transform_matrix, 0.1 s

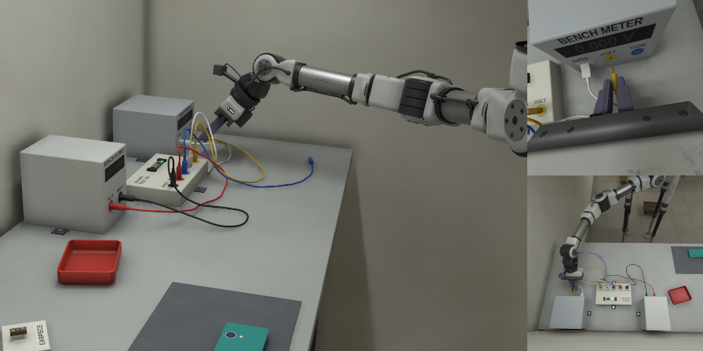R 948 -341 51, 63 11 -77, 18 -98 1, 9. Camera 303 1064 524, 31 -89 -34, -93 -35 6
matrix: 0.753 0.181 0.633 0.948 0.145 -0.983 0.109 -0.341 0.642 0.010 -0.767 0.051; gripper: 0.009

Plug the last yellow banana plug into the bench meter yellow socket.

matrix: 0.752 0.179 0.634 0.958 0.144 -0.984 0.107 -0.339 0.643 0.011 -0.766 0.051; gripper: 0.000
